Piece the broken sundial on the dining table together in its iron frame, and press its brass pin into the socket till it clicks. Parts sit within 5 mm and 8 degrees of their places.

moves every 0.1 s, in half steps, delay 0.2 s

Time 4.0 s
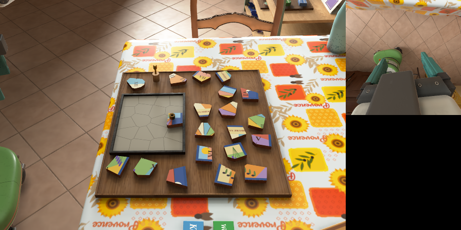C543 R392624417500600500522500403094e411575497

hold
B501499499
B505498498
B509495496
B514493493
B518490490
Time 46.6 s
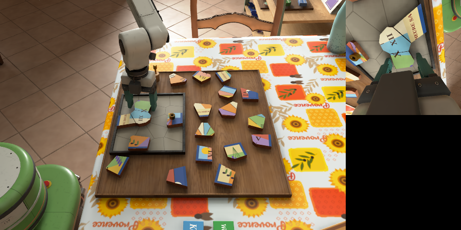C543 R467685463500600500403500524070e444583531

R498486500
R503472505500498500500
R521468525500492500500
R539474547500486500500
R557484569500480500500
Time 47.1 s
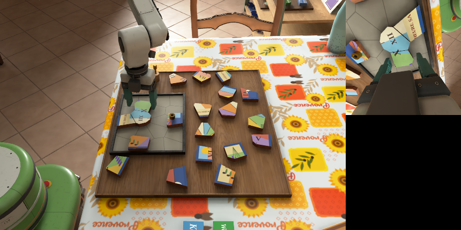C543 R467682464500600500403500523070e444581531

R568492582500474500500
R573498589500472500500
R573500587500472500500
R565502579500476500500
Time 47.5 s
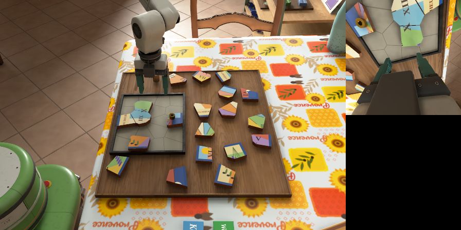C543 R479678477500600500400500509070e440574535

R554504565500480500500e500500500
R539508549500486498500
R528510533500490498500
R515514517
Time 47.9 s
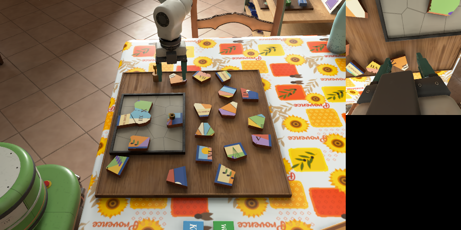C543 R493679494499600500400499491070e438574535

R505514505
hold
R498502500
hold
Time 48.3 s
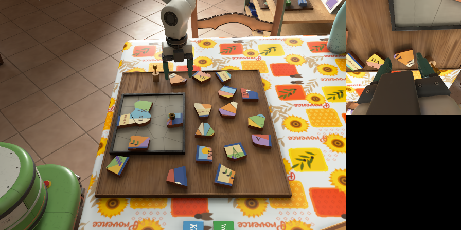C543 R497681498500600500401500487070e439576535

hold
R500510500
R500520500500498500500
R500522500
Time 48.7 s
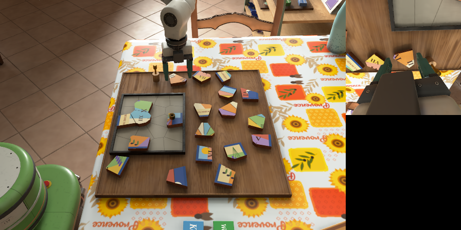C543 R496682498500600500401500487070e439576535

R500516500
R500508500
hold
hold
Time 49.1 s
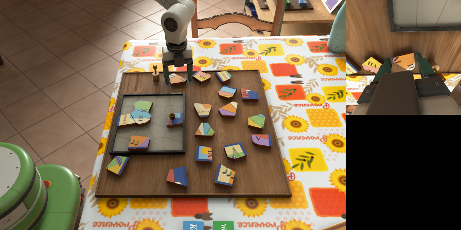C543 R496686498500600500401500486070e439579534

R500500500500500500460
R500500500500500500460
R500498500500500500460
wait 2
R498500500500500500460
R500500500500500500490
